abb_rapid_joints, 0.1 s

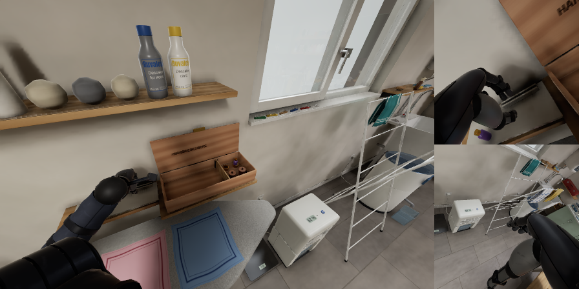R joints 43 89 19 99 93 -115 10, 334 -511 1442, 0 0 -100, 100 0 0, 96, tips 15 -12 123, 21 106 124, 4 106 125, -13 107 122, -28 104 102. L joints -30 38 37 139 10 -87 52, 340 517 1098, 17 21 -96, -58 -77 -27, 25, tips 15 -27 124, 24 -67 125, 7 -66 125, -10 -40 66, -21 -39 60. Torso joints 851. Base. Head 26 34. Camera 129 39 1581, 74 36 -56, 44 -90 0
T_ROB_R: MoveAbsJ [43.1,88.8,18.7,99.4,93.0,-114.7,10.0], vmax, fine, tool0;
T_ROB_R: g_MoveTo 96.0;
T_ROB_R: Set_thumb [14.9,-12.0,123.1];
T_ROB_R: Set_index [21.1,105.6,124.2];
T_ROB_R: Set_middle [3.9,106.3,125.3];
T_ROB_R: Set_ring [-12.5,106.7,121.6];
T_ROB_R: Set_little [-28.2,104.4,102.2];
T_ROB_L: MoveAbsJ [-30.3,37.6,37.1,139.2,10.1,-87.3,52.1], vmax, fine, tool0;
T_ROB_L: g_MoveTo 24.8;
T_ROB_L: Set_thumb [14.8,-26.9,124.5];
T_ROB_L: Set_index [23.7,-66.9,125.2];
T_ROB_L: Set_middle [6.5,-66.5,125.4];
T_ROB_L: Set_ring [-10.0,-40.1,65.9];
T_ROB_L: Set_little [-21.5,-38.8,59.8];
Set_torso [851.2];
Set_base [0.0,0.0,0.0];
Set_head [25.8,34.3];

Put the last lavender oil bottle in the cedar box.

T_ROB_R: MoveAbsJ [43.1,88.8,18.7,99.5,93.0,-114.6,10.0], vmax, fine, tool0;
T_ROB_L: MoveAbsJ [-36.2,34.7,46.1,138.7,15.2,-83.4,48.2], vmax, fine, tool0;
T_ROB_L: g_MoveTo 24.6;
T_ROB_L: Set_thumb [15.0,-27.6,124.5];
T_ROB_L: Set_index [23.6,-67.0,125.2];
T_ROB_L: Set_ring [-10.0,-40.1,65.6];
T_ROB_L: Set_little [-21.3,-38.8,59.8];
Set_base [0.0,0.1,0.0];
Set_head [25.7,34.4];
